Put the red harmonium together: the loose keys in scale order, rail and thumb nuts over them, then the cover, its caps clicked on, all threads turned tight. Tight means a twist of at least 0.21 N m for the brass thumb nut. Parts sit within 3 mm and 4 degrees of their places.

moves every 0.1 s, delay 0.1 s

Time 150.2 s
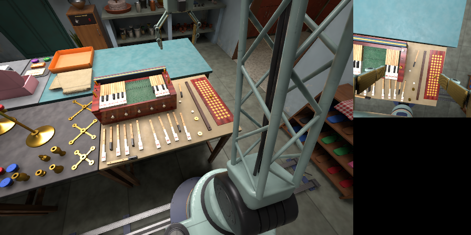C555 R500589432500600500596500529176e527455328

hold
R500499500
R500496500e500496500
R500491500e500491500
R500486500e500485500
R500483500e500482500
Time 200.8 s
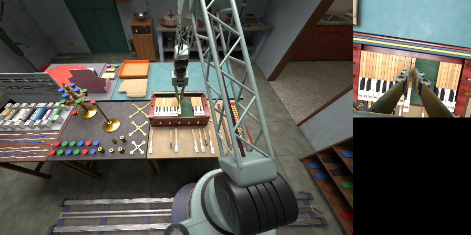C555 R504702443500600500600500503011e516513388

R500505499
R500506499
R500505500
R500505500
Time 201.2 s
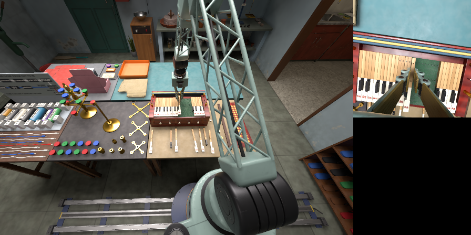C555 R504704442500600500600500503011e516515389

R500505500
R500505500
R499504500
R499503500
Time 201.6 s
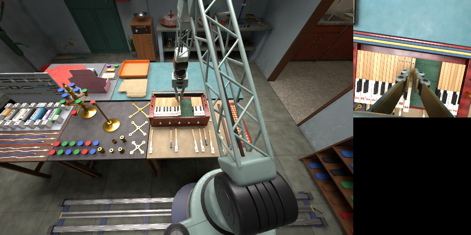C555 R504706442500600500600500503011e516516390

R499503500
R500502500
hold
hold
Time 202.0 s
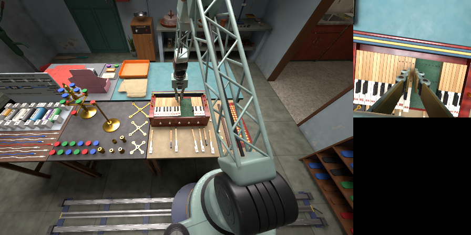C555 R504707443500600500600500503011e516517391

R500500500500500500511
hold
hold
hold
R500499500
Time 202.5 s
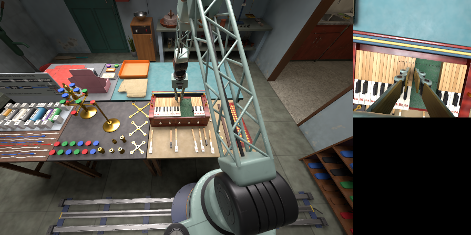C555 R504707443500600500600500503022e516517391

R500496500
R500491499
R502485498
R505482495
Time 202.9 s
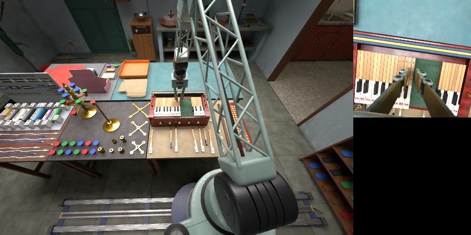C555 R504706442500600500600500503022e516516390

R513486487
R522492478499501500500
R531498469
R536502464499501500500
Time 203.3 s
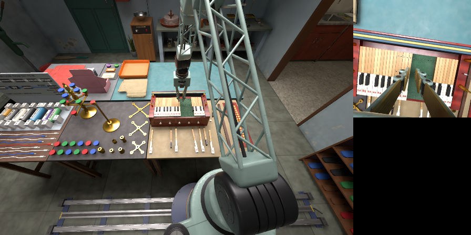C555 R511700436500600500600500502022e522508386

R538504461500501500500
R539504461499502500500
R539504460
R539504461498501499500
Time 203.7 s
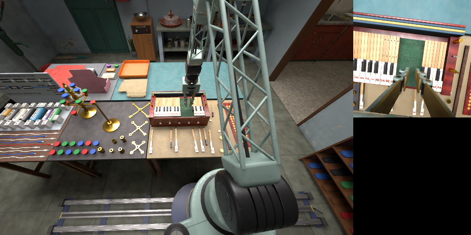C555 R525701422499600501600501501022e530504385

R539503460499501499500
R539503460499501499500
R539504460498501499500
R538506461498502499500
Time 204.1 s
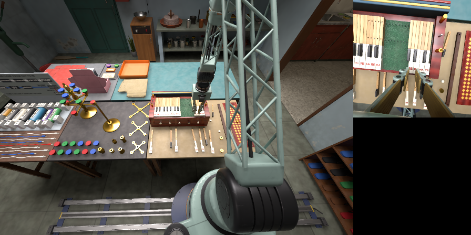C555 R543703403499600502600501499022e546501383

R537510461
R536515462499501500500
R535523465
R533530468499501499500
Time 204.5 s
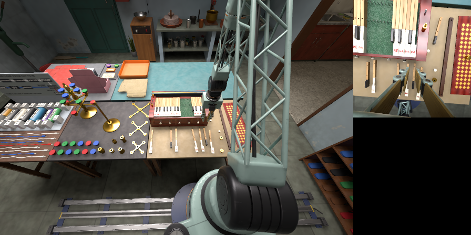C555 R559707387499600501600501497022e562506386

R526539474
R519546481499501499500
R512547489
R506544494
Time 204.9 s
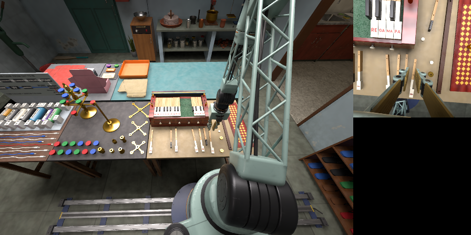C555 R569724377499600500600501496022e574525396

R502532497
R500521499
R500510500
hold
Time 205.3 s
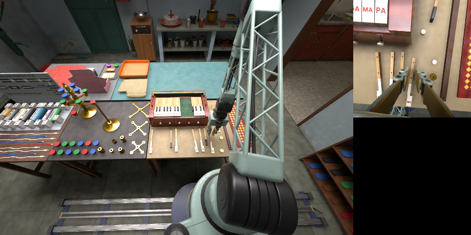C555 R570736376499600500600501496022e575537401

hold
hold
R500506500
R500512500
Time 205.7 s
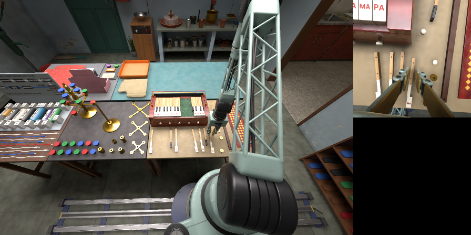C555 R570737376500600500600500496022e575537401

R500514500
R500510500
R500505500
hold
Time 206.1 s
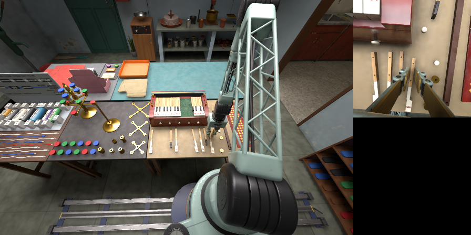C555 R570741376500600500600500496022e575542403

hold
R500500500500500500478
R500500500
hold
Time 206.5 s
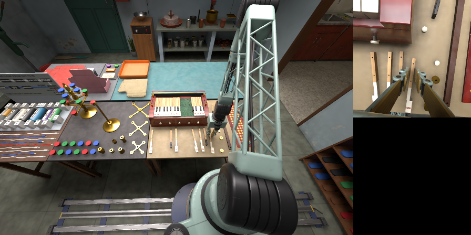C555 R570742376500600500600500496022e575542403

hold
hold
hold
R500499500
R500494500
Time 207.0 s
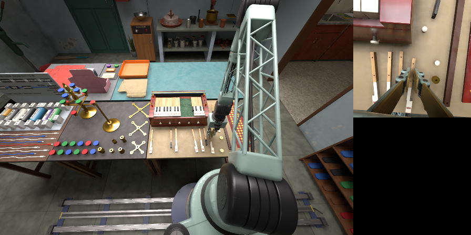C555 R570742376500600500600500496011e575542403

R500488500
R500484500
R499481500
R498470502
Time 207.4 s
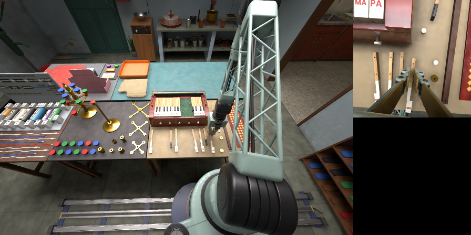C555 R570737376500600500600500496011e575536400

R496458504
R492450508
R488448513
R482450520
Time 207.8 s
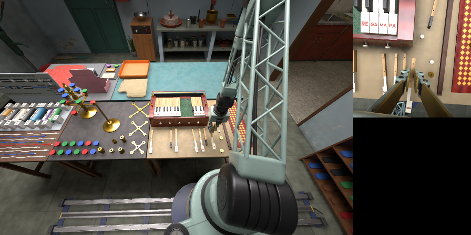C555 R567719379500600501600500496011e568514390

R477454526499499500500
R471463532
R467471536499499500500
R464479540500499500500
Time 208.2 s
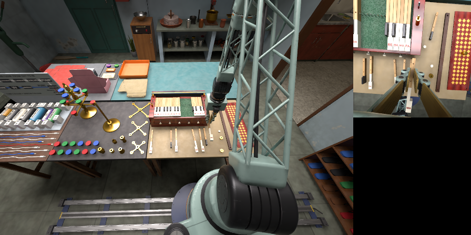C555 R559703388500600500600500497011e558500382

R462486541501498500500
R460493542501498500500
R459498543501498501500
R459500543
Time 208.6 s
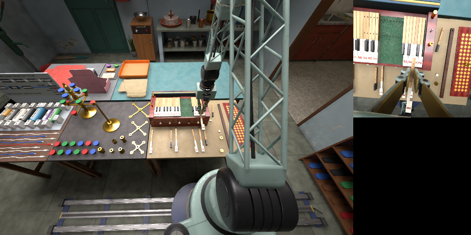C555 R544696404501600499600499499011e543496380

R459501543
R459501542502498502500
R460502543
R460502543502498501500
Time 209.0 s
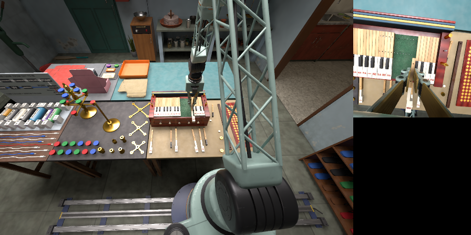C555 R525696424501600499600499501011e528502383

R462502541
R468504534
R475509526
R485514516502499502500
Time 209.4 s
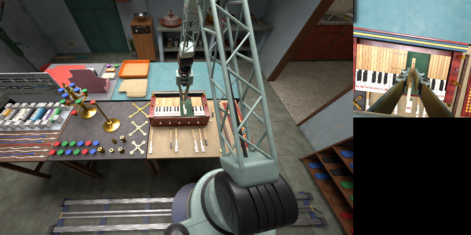C555 R510697440502600498600499502011e519510387

R494516507
R500511501
hold
hold
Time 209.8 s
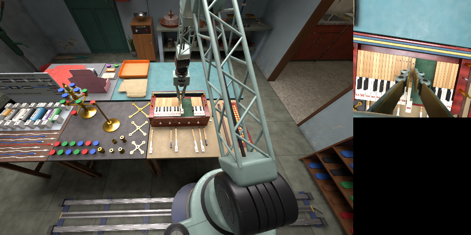C555 R507702443500600500600500503011e518513389

hold
R500501500
R500503500
R500505500
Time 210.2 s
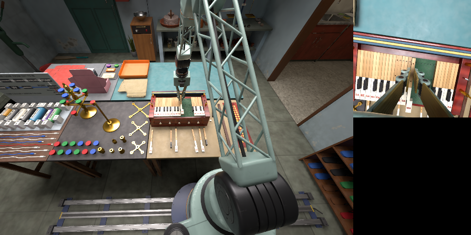C555 R508702443500600500600500503011e519513389

R500506500
R500505500
R500505500
R500505500
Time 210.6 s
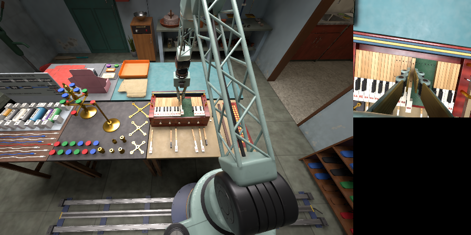C555 R507705443500600500600500503011e518515390

R499505500
R499504500
R499504500
R500503500
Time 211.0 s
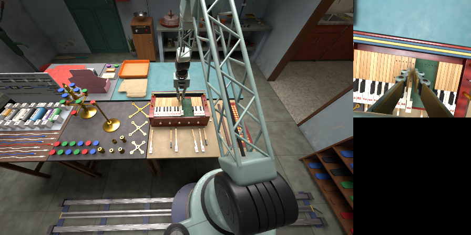C555 R507706443500600500600500503011e518516391

R500502500
hold
hold
R500500500500500500511
hold
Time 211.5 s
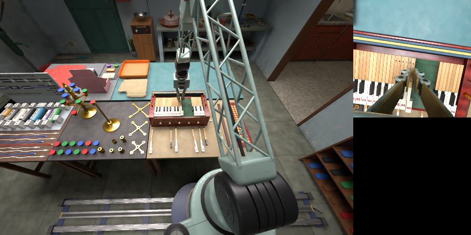C555 R507707443500600500600500503011e518517391

hold
hold
hold
R500496500
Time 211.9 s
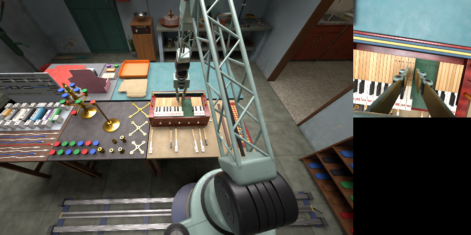C555 R507707443500600500600500503022e518517391

R500491499
R499486497
R498484493
R494488482
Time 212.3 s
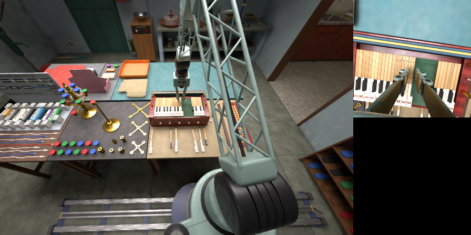C555 R507703442500600500600500503022e518514389

R491493469
R487498457
R485500450
R484502447
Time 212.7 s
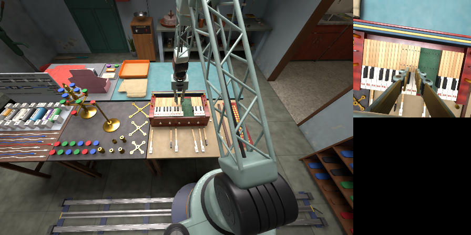C555 R502701425500600501600500503022e513506383

R484502446
R484503447
R483504447
R484509448
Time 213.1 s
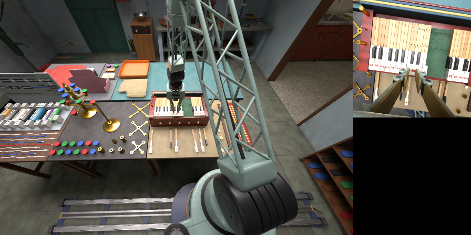C555 R496702406500600502600500503022e506503378

R485515449
R487524453
R488531458
R490541466
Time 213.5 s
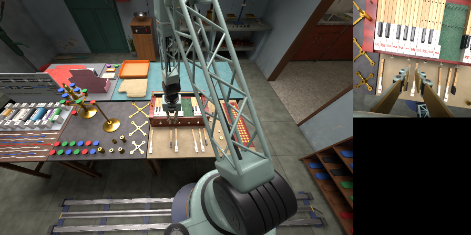C555 R490711383500600501600500503022e492509377

R491547475
R495548484
R497544492
R499534497
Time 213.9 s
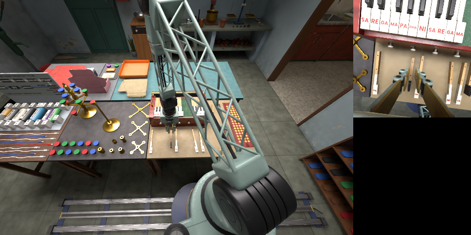C555 R487728375501600500600499503022e483523383

R500523499
R501511500
hold
hold
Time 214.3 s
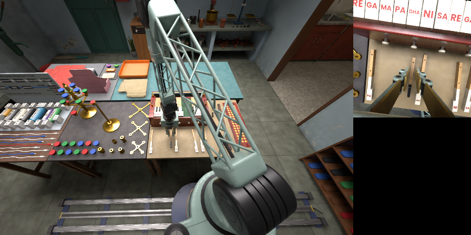C555 R487737375500600500600500503022e481535388

hold
R500506500
R500512500
R500514500
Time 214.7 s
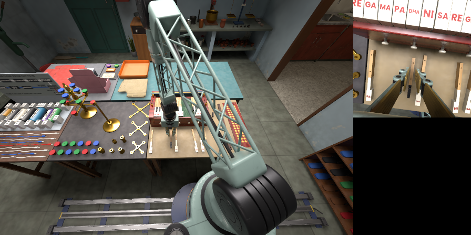C555 R487739375500600500600500503022e481537389

R500510499
R500505499
hold
hold
